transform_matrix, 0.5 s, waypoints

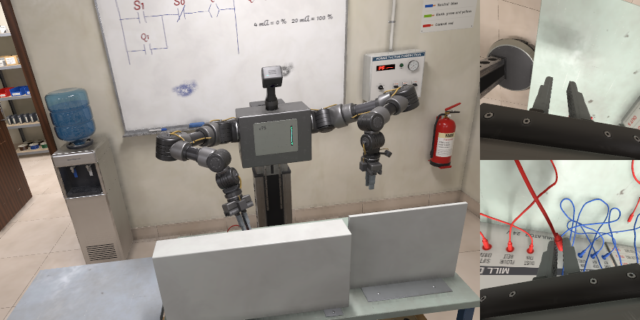R 583 -209 189, 39 24 -89, -52 85 0, 10. L 400 359 211, 0 0 -100, 100 0 0, 24. Base. Camera 1724 -261 960, -92 4 -39, 8 99 -9
right matrix: -0.762 -0.520 0.385 0.583 -0.462 0.854 0.240 -0.209 -0.454 0.005 -0.891 0.189; gripper: 0.010
left matrix: -0.001 1.000 -0.003 0.400 1.000 0.001 0.000 0.359 0.000 -0.003 -1.000 0.211; gripper: 0.024
base: 0.000 0.000 0.000

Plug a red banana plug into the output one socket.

right matrix: -0.869 -0.011 0.494 0.691 -0.010 1.000 0.005 -0.237 -0.494 0.000 -0.869 0.232; gripper: 0.000
left matrix: -0.001 1.000 -0.003 0.400 1.000 0.001 -0.001 0.360 -0.001 -0.003 -1.000 0.211
